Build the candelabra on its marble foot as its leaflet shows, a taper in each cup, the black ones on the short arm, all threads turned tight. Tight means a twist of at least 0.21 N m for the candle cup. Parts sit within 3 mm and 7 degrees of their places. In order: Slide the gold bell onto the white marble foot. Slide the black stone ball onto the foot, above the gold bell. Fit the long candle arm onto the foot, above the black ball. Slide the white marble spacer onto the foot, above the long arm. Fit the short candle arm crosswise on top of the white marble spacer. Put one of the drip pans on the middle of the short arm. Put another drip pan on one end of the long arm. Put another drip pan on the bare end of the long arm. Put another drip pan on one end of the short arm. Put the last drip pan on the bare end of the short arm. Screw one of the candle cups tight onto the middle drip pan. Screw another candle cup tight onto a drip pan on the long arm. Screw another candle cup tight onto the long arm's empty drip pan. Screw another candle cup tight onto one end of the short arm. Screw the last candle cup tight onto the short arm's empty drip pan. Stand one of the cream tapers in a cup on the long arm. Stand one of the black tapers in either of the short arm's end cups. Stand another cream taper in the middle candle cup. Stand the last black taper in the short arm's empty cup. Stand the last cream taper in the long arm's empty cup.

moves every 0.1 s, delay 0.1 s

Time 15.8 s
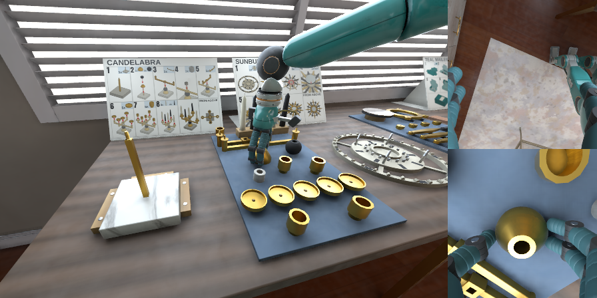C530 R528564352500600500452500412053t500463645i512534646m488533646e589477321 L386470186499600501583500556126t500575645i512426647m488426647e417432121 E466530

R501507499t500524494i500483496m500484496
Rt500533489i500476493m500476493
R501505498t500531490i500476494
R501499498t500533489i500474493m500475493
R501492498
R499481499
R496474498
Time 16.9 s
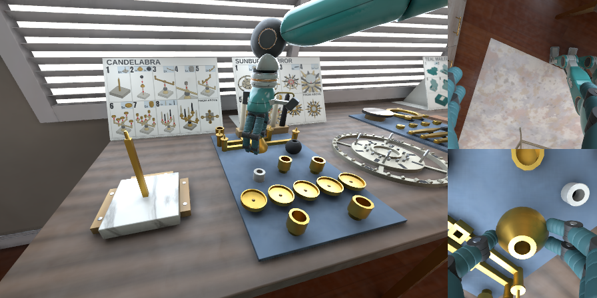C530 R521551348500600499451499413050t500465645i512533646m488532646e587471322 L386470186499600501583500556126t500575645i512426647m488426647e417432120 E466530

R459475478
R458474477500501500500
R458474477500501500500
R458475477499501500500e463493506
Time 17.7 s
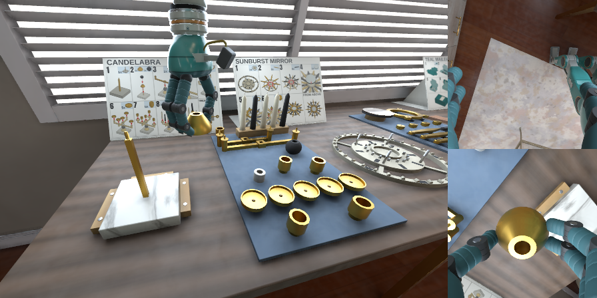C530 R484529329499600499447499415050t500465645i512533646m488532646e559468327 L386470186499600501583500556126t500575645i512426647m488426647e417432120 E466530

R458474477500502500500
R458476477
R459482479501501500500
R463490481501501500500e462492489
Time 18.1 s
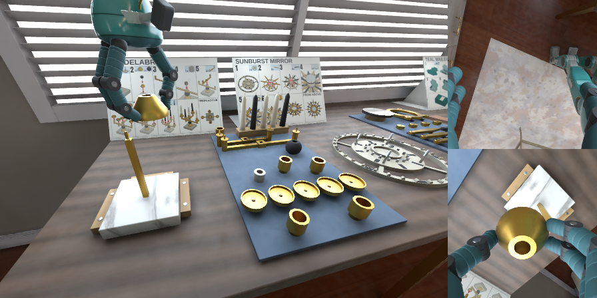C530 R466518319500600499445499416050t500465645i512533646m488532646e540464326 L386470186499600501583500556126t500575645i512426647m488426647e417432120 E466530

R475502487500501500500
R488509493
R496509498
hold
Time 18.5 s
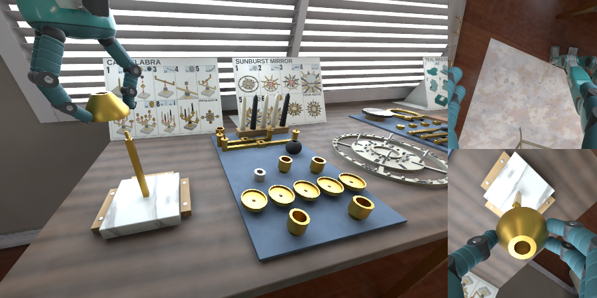C530 R454518313500600499444500417050t500465645i512533646m488532646e528464322 L386470186499600501583500556126t500575645i512426647m488426647e417432120 E466530

hold
hold
R506501498
R511502497
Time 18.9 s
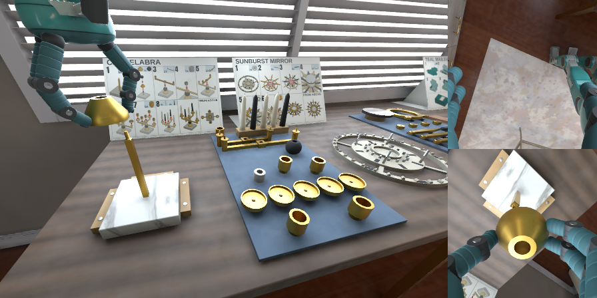C530 R454519313500600499444499417050t500465645i512533646m488532646e528464322 L386470186499600501583500556126t500575645i512426647m488426647e417432120 E466530

R512502498
R511501498499500499500
R508502498
R505503499
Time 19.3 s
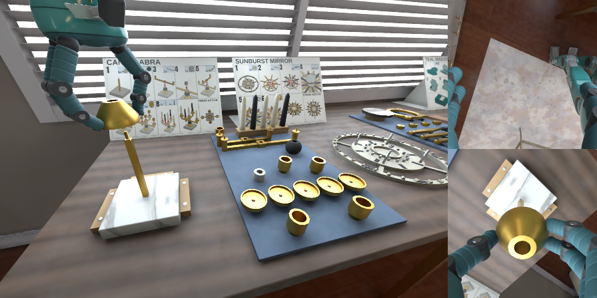C530 R459520312500600499444499417050t500465645i512533646m488532646e532465323 L386470186499600501583500556126t500575645i512426647m488426647e417432120 E466530

R502508499
R501513500
R500515500
R499514500
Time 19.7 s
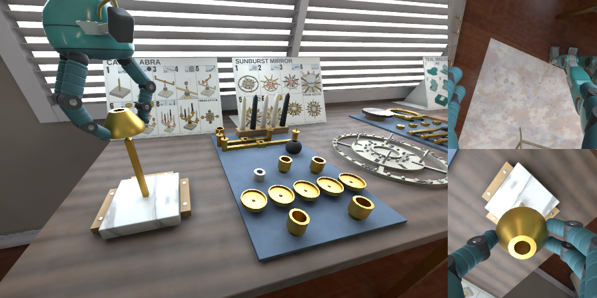C530 R460524312501600499444499417050t500465645i512533646m488532646e533467324 L386470186499600501583500556126t500575645i512426647m488426647e417432120 E466530

R500513500
R500510500
R500506499
R500502500
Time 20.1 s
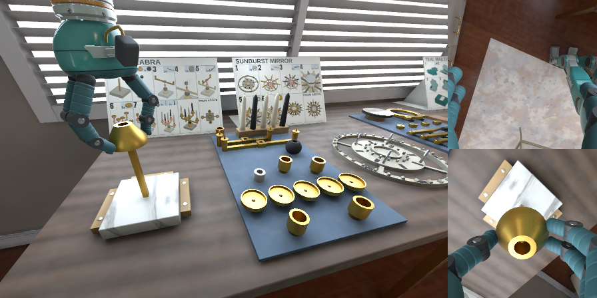C530 R460529312501600499444499417050t500465645i512533646m488532646e533470324 L386470186499600501583500556126t500575645i512426647m488426647e417432120 E466530

hold
hold
R500501500498500501500t500528492i500478495m500479495
R500502501496501503500t500524494i500481496m500482496
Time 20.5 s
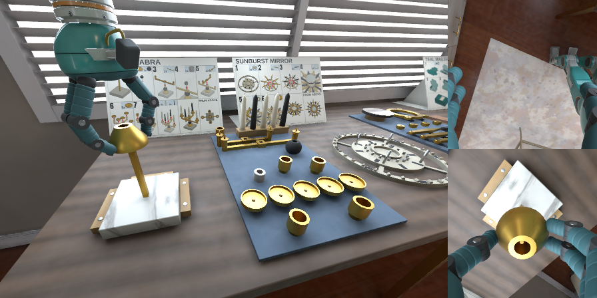C530 R460529312500600498444499417050t500465645i512533646m488532646e533470324 L386470186499600501583500556126t500575645i512426647m488426647e417432120 E466530

R501504502492501506500t500521495i500483497m500483497
R501506502489500508500t500519496i500484497m500485497
R501507501489500507500t500518496i500485497m500486497
R500507501492500505500t500517497i500486498
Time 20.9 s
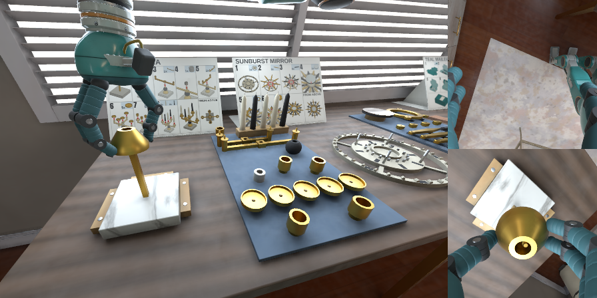C530 R460531312491599486444484419051t500465645i512534646m488532646e538474325 L386470186499600501583500556126t500575645i512426647m488426647e417432120 E466530

R500511500t500516497m500487497
R500513499501500500500i500486498 L499500500
R499513499506500497500t500515498m500488498
R499513498509500496500e489496499
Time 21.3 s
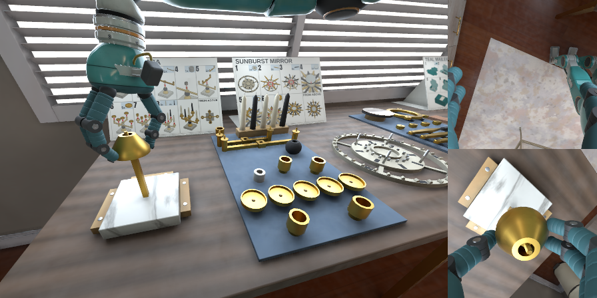C530 R460535312489598484445481419051t500465645i512534647m488532646e541477325 L386470186499600501583500556126t500575645i512426647m488426647e417432120 E466530

R499512498512500496500i500487498
R500511498514500498500t500516497
R500511498515501501500m500489498
R501512497515501504500
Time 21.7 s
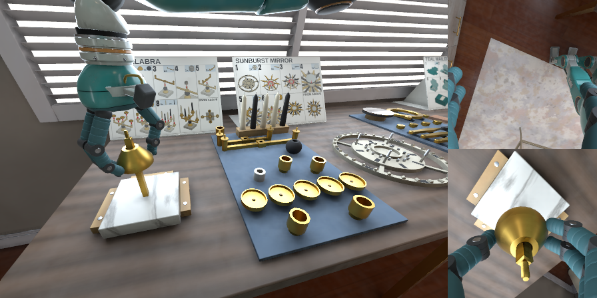C530 R460540312494600502444498417052t500464646i512533647m488532646e537475324 L386469186499600501583500556126t500575645i512426647m488426647e417432120 E466530

R501513497513500507500
R502514498511500510500
R502513498509500511500
R502514499507499510500
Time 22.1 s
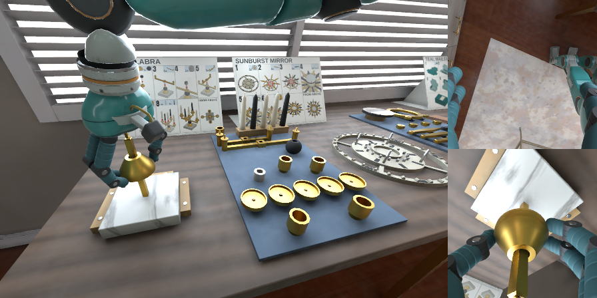C530 R460545312482596521443507418051t500463646i512533646m488532646e539478325 L386470186499600501583500556126t500575645i512426647m488426647e417432120 E466530

R501517499503499506500
R501520500499499503500
R500520500496499503500
R501519500494499504500
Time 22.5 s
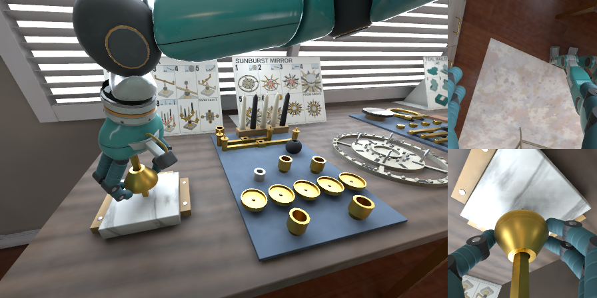C530 R460552312473594522443504418052t500463646i512533646m488532647e544483325 L386470186499600501583500556126t500575645i512426647m488426647e417432120 E466530

R501514501
R501510500
hold
hold
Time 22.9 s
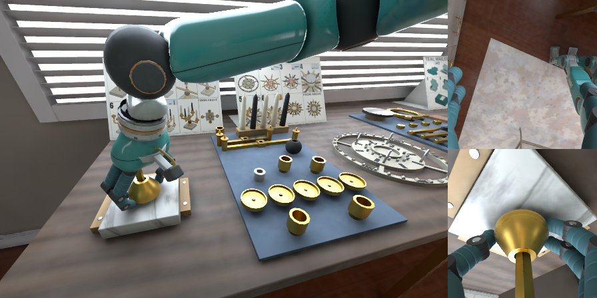C530 R460558312470594518444498417052t500463646i512533646m488532647e547487324 L386469186499600501583500556126t500575645i512426647m488426647e417432120 E466530

hold
R500502500t500508499i500495499m500495499
R500502500500500500500t500499500i500499500m500499500
Rt500498500i500501500m500502500
Rt500498500i500503501m500503500
Rt500497500i500505501m500504500
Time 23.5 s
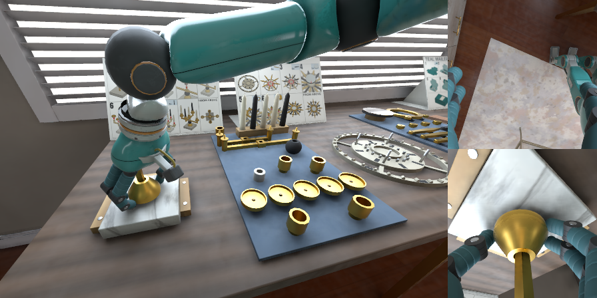C530 R460558312470594518444498417055t500461646i512533646m488533647e547487324 L386470186499600501583500556126t500575645i512426647m488426647e417432120 E466530

Rt500494500i500510501m500509500
Rt500495500i500512501
Rt500498500i500514501
Ri500514501
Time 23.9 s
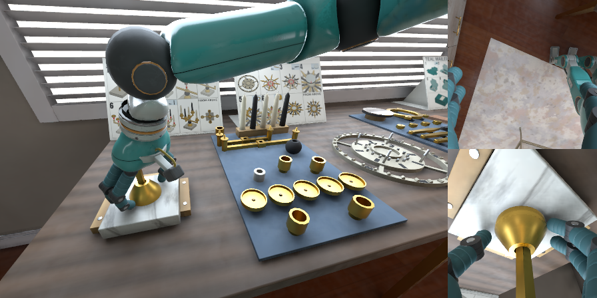C530 R460558312470594518444498417065t500456646i512536646m488541647e547487324 L386470186499600501583500556126t500575645i512426647m488426647e417432120 E466530

Ri500514500
R500501499i500513500
R500499499i500511500
R500494499
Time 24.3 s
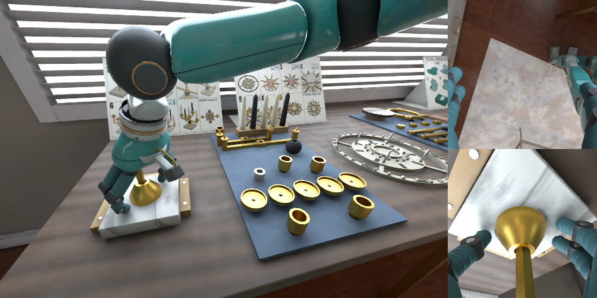C530 R461558312470594518444498417071t500456646i512546646m488542647e547487324 L386470186499600501583500556126t500575645i512426647m488426647e417432120 E466530

R499487500i500501500
R500479501i500494500
R500472501500502500500i500492500
R500463500500505500500e498477504
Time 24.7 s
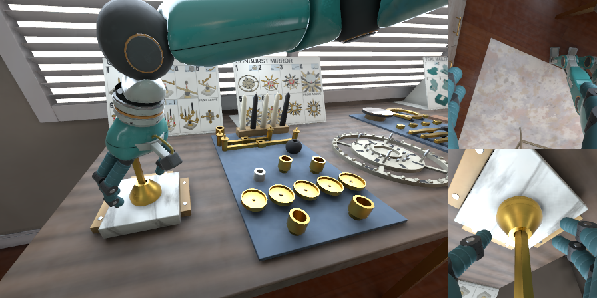C530 R461551312470594518444498417071t500456646i512548646m488542647e547484325 L386469186499600501583500556126t500575645i512426647m488426647e417432120 E466530

R500453499500507500500e496471504
R503449501500509499500
R508449505500511499500i500499500
R519460510500513499500
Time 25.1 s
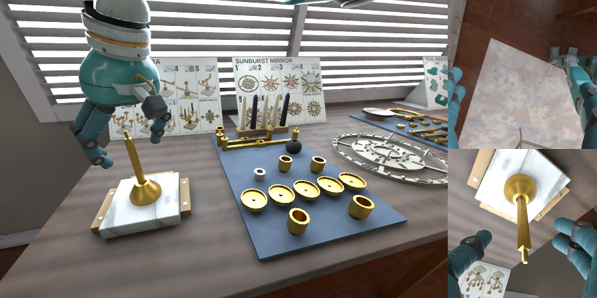C530 R461531312472594522434498425069t500456646i512543647m488542647e546473327 L386470186499600501583500556126t500575645i512426647m488426647e417432120 E466530

R533478517500513499500
R542496523500512500500
R545509525500511500500
R545516524500511499500
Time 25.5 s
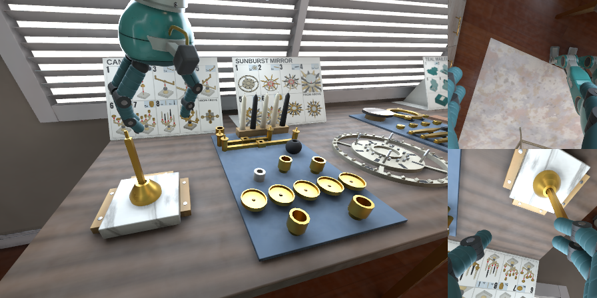C530 R476523320477594527421498438069t500456646i512543647m488542647e558466328 L386470186499600501583500556126t500575645i512426647m488426647e417432120 E466530

R545517524500510499500
R545517524500509500500e544496491
R545517524500509500500e543494489
R545517524500510500500e540494487
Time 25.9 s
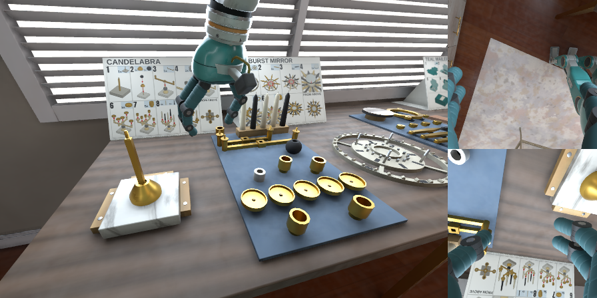C530 R496530331482594530413499451069t500456646i512543647m488542647e578466325 L386470186499600501583500556126t500575645i512426647m488426647e417432120 E466530

R546517524500510499500
R545516524500510499500
R545517524499510500500
R545517524500510500500
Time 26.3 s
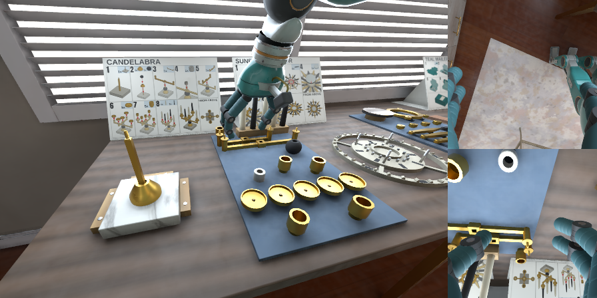C530 R516538341487594532407499464069t500456646i512543647m488542647e594464319 L386470186499600501583500556126t500575645i512426647m488426647e417432120 E466530

R545517524500509500500
R545517524500509500500
R545516524500510500500
R544516524500510499500
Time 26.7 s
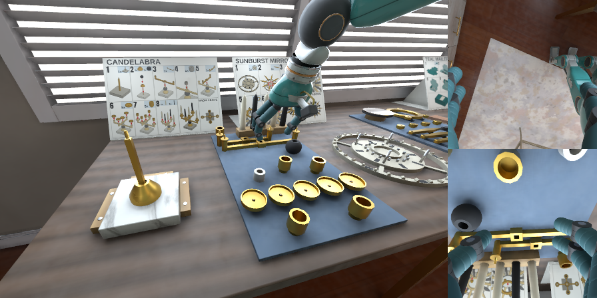C530 R536545351491594533403499478069t500456646i512543647m488542647e605460312 L386470186499600501583500556126t500575645i512426647m488426647e417432120 E466530

R542516523500509499500
R535513519500507500500
R524508513501505500500
R514505507501503500500
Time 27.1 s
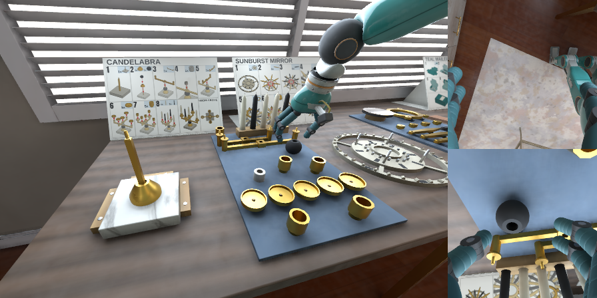C530 R553551360496594534401499490069t500456646i512543647m488542647e610459308 L386470186499600501583500556126t500575645i512426647m488426647e417432120 E466530

hold
hold
hold
R499504500t500505500i500495500m500495500
R499509500499500499500
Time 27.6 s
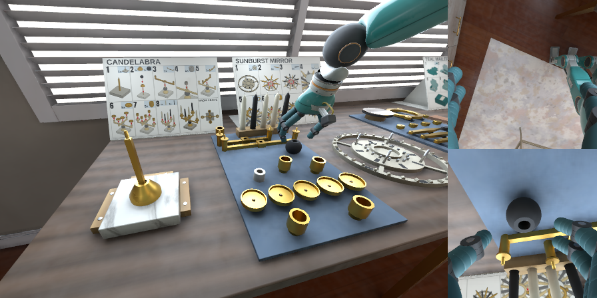C530 R556552361497594534400499492069t500456646i512543647m488542647e611458307 L386470186499600501583500556126t500575645i512426647m488426647e417432120 E466530

R500515500499501499500i500495500m500495500
R500518500i500498500m500498500
R499516500t500507499i500494500m500495500e496507504
R500511500t500503500i500498500m500498500e495504504
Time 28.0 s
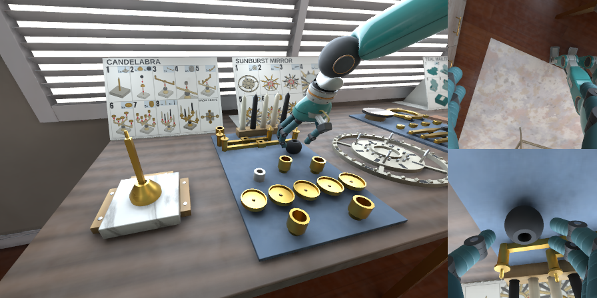C530 R555558361498594533400500492060t500461646i512538647m488537647e610462309 L386470186499600501583500556126t500575645i512426647m488426647e417432120 E466530

R500505500t500501500i500499500m500499500
Rt500498500m500501500
R500500500
hold
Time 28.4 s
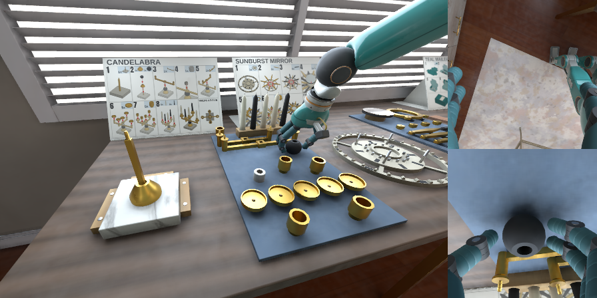C530 R555561361498594534400500492056t500463645i512536647m488536647e609463309 L386470186499600501583500556126t500575645i512426647m488426647e417432120 E466530

Rt500504500i500496500m500496500
Rt500512500i500488500m500488500
Rt500512500i500488500m500488500
Rt500511500i500489500m500489500
Rt500505499i500496499m500497499
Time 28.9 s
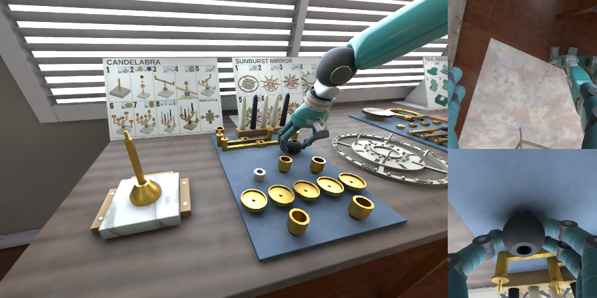C530 R555561361497594534400500492040t500470646i512529647m488528647e609463309 L386470186499600501583500556126t500575645i512426647m488426647e417432120 E466530

Rt500514495i500490497m500491497
Rt500523491i500483494m500484494
Rt500523491i500482494m500483494
R500499500t500524491i500479494m500480494
R500493500
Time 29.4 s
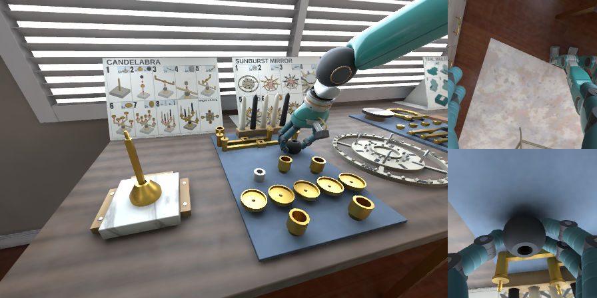C530 R555561361498594533400500492038t500472645i512528647m488527646e609463309 L386470186499600501583500556126t500575645i512426647m488426647e417432120 E466530

R498486499500498500500
R487481493500495500500
R475478486500492500500
R465478482501489500500
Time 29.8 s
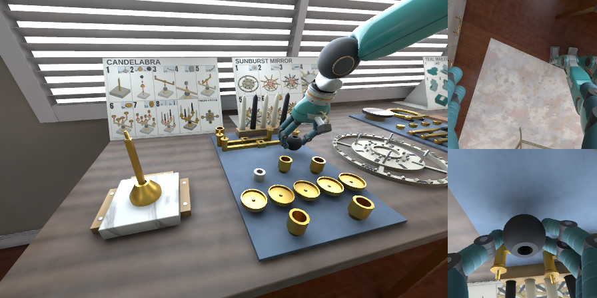C530 R553556360496594533401500489038t500473645i512528647m488527646e609461309 L386470186499600501583500556126t500575645i512426647m488426647e417432120 E466530

R459480479500488500500
R456481477500488500500
R456481477500489500500
R457481477500489500500
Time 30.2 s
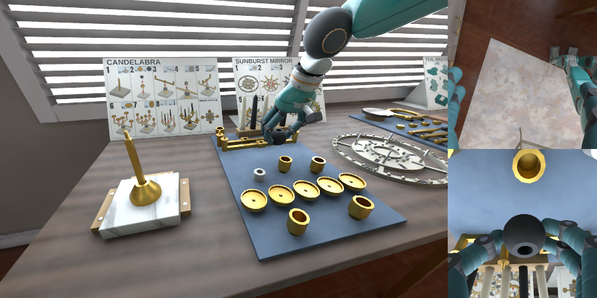C530 R536547351491594533404500472038t500473645i512528647m488527646e606461311 L386470186499600501583500556126t500575645i512426647m488426647e417432120 E466530

R457481477500488500500
R456481477500488500500e475503515
R456481477500488500500
R457481477500488500500
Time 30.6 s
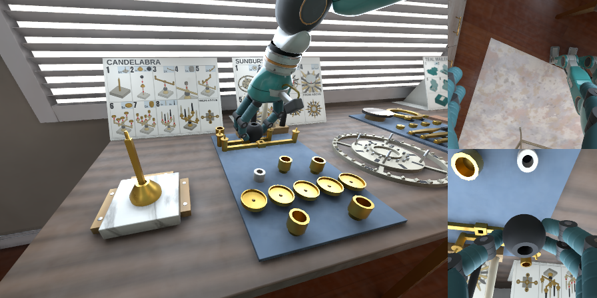C530 R517539341485594531410501456038t500473645i512528647m488527646e596463317 L386470186499600501583500556126t500575645i512426647m488426647e417432120 E466530

R457480477500488500500
R456480477500489500500
R456481477500489501500
R456481477500488501500
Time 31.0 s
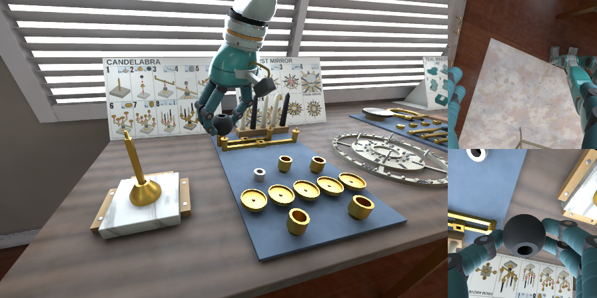C530 R497530331480594528419501441038t500473645i512528647m488527646e582465324 L386470186499600501583500556126t500575645i512426647m488426647e417432120 E466530

R457481477500488500500
R456481477500488500500e456495506
R457481478500489500500e457493503
R459481478500489500500e458494500
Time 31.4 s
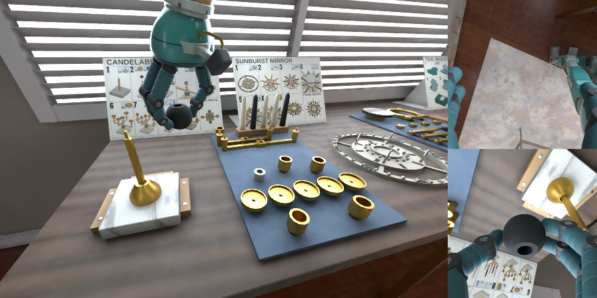C530 R478522321475594524431500428038t500473645i512528647m488527646e564465327 L386470186499600501583500556126t500575645i512426647m488426647e417432120 E466530

R462483480500489501500e462494498
R472488485500492501500
R483492491500495500500
R492495496
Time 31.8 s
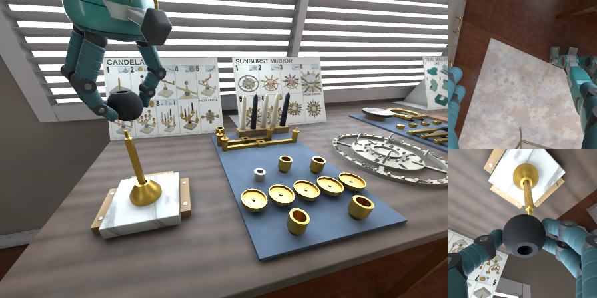C530 R462515313472594520443500418038t500473645i512528647m488527646e548462327 L386470186499600501583500556126t500575645i512426647m488426647e417432120 E466530

hold
R500500500
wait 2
R501503500499500500500
R502506501498500500500
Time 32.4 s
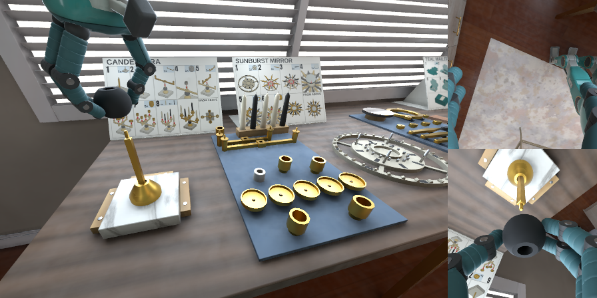C530 R460514312472594520444500417038t500473645i512528647m488527646e546462327 L386470186499600501583500556126t500575645i512426647m488426647e417432120 E466530

R502507501497500499500
R501507501497500499500
R500507500
R500507500499500500500
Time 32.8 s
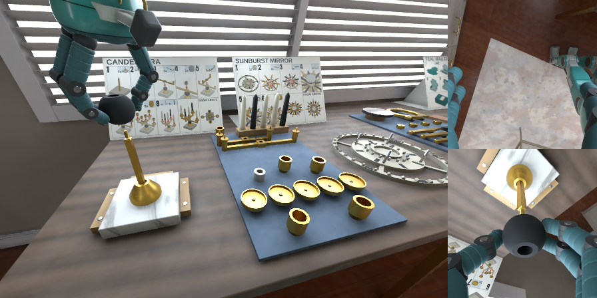C530 R460517312472595516444498417038t500473645i512528647m488527646e547464327 L386470186499600501583500556126t500575645i512426647m488426647e417432120 E466530

R501511500
R501515501
R500513500
R499511500
